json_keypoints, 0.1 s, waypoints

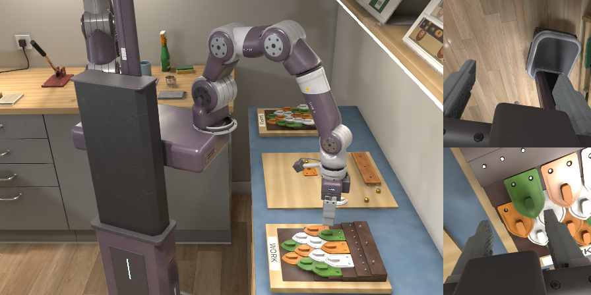R -35 -556 99, 0 0 -100, -98 -19 0, 62. L 364 378 263, 0 0 -100, 0 -100 0, 94. Base. Camera -1066 -697 849, 81 35 -47, 39 -92 -3
{"right": {"points": [-34.2, -555.7, 218.9, 5.6, -548.1, 98.7, -75.0, -563.9, 99.1]}, "left": {"points": [363.7, 377.7, 382.9, 363.9, 320.7, 262.9, 364.0, 434.7, 263.0]}, "base": [0.0, 0.0, 0.000]}

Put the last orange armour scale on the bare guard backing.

{"right": {"points": [39.3, -526.3, 218.9, 80.0, -527.1, 98.8, -1.8, -523.2, 98.9]}, "left": {"points": [363.6, 377.4, 383.2, 363.8, 320.3, 263.3, 363.9, 434.3, 263.2]}, "base": [0.4, 0.1, 0.001]}
